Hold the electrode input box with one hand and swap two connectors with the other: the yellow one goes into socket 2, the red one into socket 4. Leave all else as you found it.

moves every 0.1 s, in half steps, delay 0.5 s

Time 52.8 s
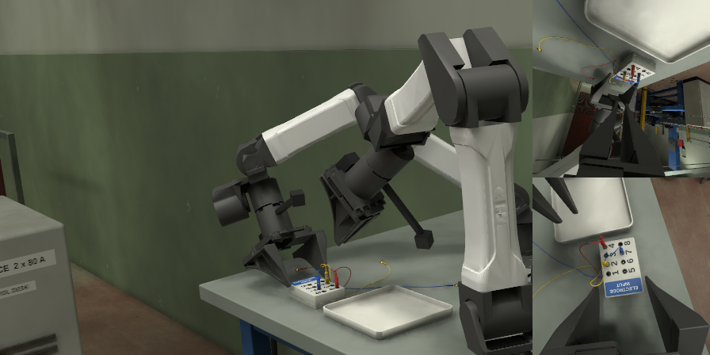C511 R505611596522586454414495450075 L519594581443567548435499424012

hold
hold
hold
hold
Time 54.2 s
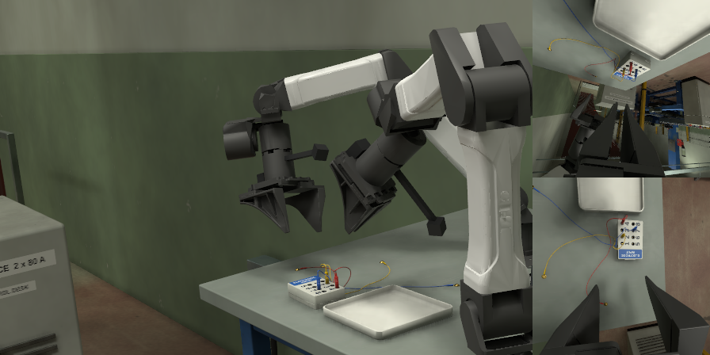C511 R506597610506593463423480439075 L522592578444568547435499424012

done
